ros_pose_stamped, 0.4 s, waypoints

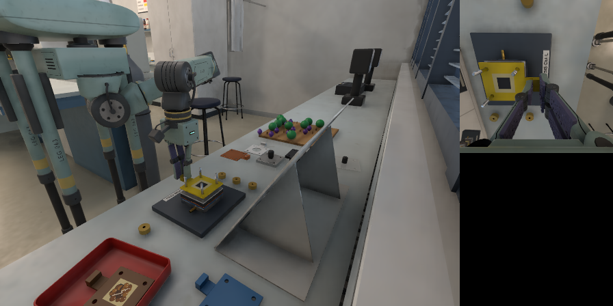R 545 -1 84, 0 0 -100, -100 1 0, 11. Base. Camera 953 -372 386, -52 75 -42, 82 57 -1
pose: {position: {x: 0.5446, y: -0.0010, z: 0.0841}, orientation: {x: 0.704, y: -0.710, z: -0.001, w: 0.002}}
gripper: {position: 0.0109}
base: {forward: 0.0000, left: 0.0000, turn_left: 0.000}

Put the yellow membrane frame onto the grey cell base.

pose: {position: {x: 0.5445, y: -0.0009, z: 0.0743}, orientation: {x: 0.704, y: -0.710, z: -0.001, w: 0.001}}
gripper: {position: 0.0001}
base: {forward: -0.0002, left: -0.0002, turn_left: 0.000}
